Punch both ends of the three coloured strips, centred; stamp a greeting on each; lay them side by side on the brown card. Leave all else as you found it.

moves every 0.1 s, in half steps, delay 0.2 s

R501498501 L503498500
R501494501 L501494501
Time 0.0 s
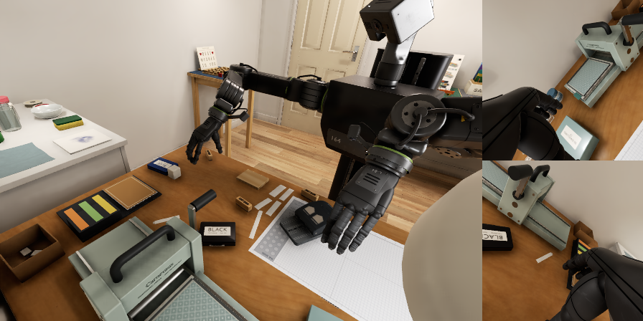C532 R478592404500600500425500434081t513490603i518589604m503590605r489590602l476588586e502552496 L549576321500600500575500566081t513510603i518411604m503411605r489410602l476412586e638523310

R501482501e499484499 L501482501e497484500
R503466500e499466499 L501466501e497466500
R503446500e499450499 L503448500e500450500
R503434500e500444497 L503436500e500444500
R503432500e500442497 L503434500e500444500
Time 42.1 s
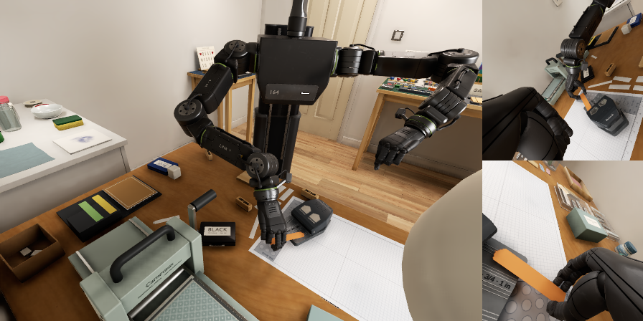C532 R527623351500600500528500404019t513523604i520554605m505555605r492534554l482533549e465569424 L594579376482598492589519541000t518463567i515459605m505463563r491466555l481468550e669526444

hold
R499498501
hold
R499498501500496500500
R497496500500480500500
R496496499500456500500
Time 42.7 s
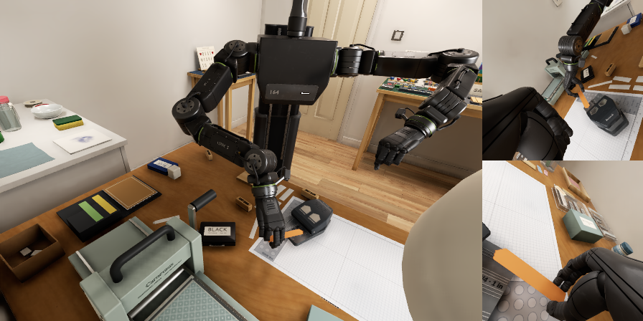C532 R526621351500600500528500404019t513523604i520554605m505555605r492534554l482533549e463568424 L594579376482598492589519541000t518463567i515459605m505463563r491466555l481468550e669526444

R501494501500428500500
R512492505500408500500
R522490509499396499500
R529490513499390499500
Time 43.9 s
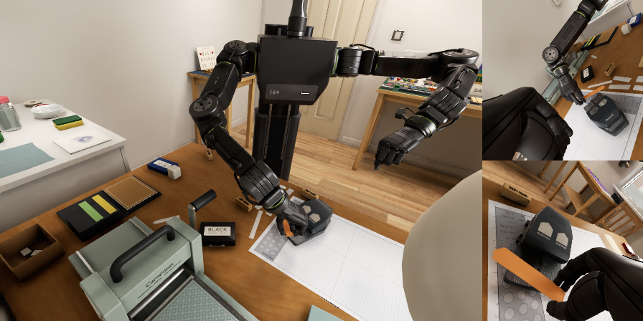C532 R539620355501600496598500518019t513523604i520554605m505555605r492534554l482533549e481563414 L594579376483598492589519541000t518463567i515459605m505463563r491466555l481468550e669526444

R503520506
R499514504
hold
hold
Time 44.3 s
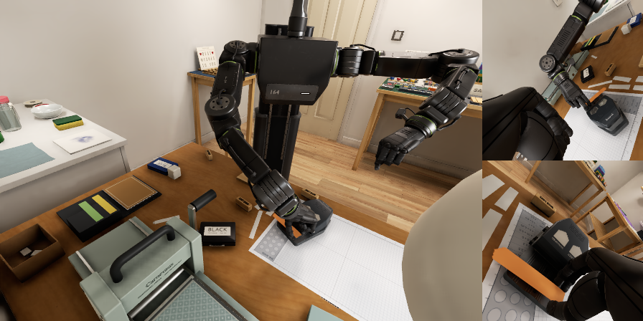C532 R544623357505600492589499546019t513523604i520554605m505555605r492534554l482533549e490561412 L594579376482598492589519541000t518463567i515459605m505463563r491466555l481468550e669526444

hold
hold
Rt500502500m500499500
Rt499500500i500502500m500501500r500500501
Rt500498500i500504500m500502500l500500501
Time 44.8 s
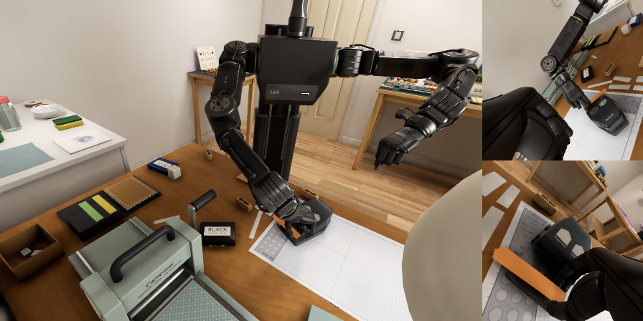C532 R544624357505599491589499546019t513523604i520554605m505555605r492534554l482533549e490562412 L594579376482598492589519541000t518463567i515459605m505463563r491466555l481468550e669526444

Rm500502500
Rt500498500m500502500
R497494503m500502500
R499476504500504500500m500502500
R497454506500510500500m500502500
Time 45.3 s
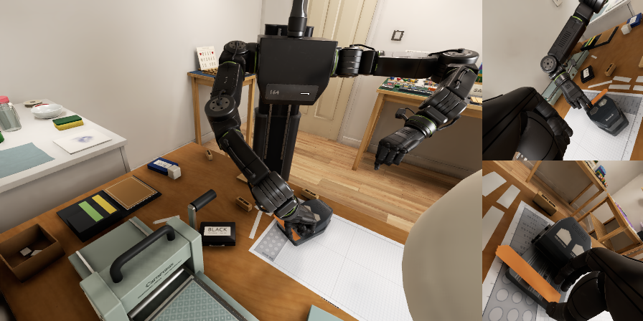C532 R543624357505599491589499546023t513521605i520558605m505556605r492534555l482533550e490561412 L594579376482598492589519541000t518463567i515459605m505463563r491466555l481468550e669526444

R492452512501540501500
R487464521503576503500
R482482529507606501500m500499500e379496536
R481488534507620498500
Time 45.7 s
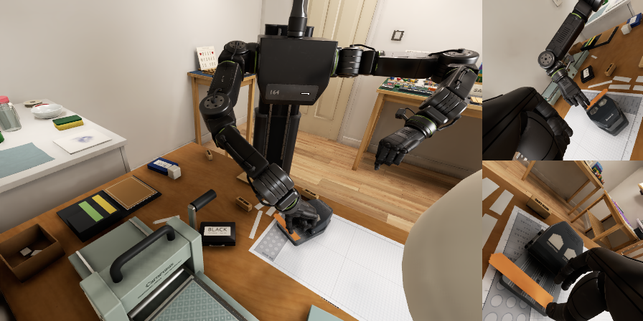C532 R543618358504600491592500540024t513521605i520558605m505558605r492534555l482533550e484560412 L594579376482598492589519541000t518463567i515459605m505463563r491466555l481468550e669526444

R482492535507624495500
R483494536508626494500
R485496538507626493500
R485498535505626491500
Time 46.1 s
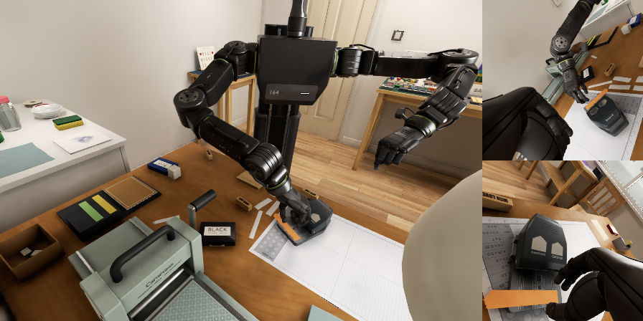C532 R540616362497600494597502476024t513521605i520558605m505557605r492534555l482533550e465558418 L594579376482598492589519541000t518463567i515459605m505463563r491466555l481468550e669526444

R485498532502626491500
R483498531502626491500
R485500529501616493500
R487500526500602494500e533516490
